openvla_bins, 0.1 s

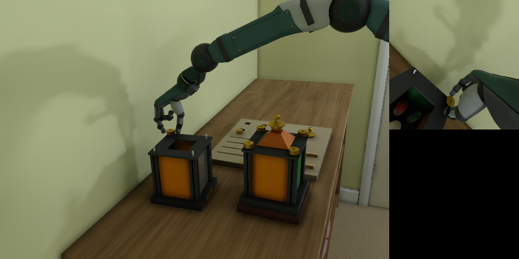R -72 -2 1050, 6 92 38, -94 -8 34, 16, tips 12 25 125, 19 67 126, 7 44 70. Base. Camera 1353, -6 -92 -38

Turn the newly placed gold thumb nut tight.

128 128 128 128 128 128 14 126 131 128 129 126 128 128 128 128 128 128 128
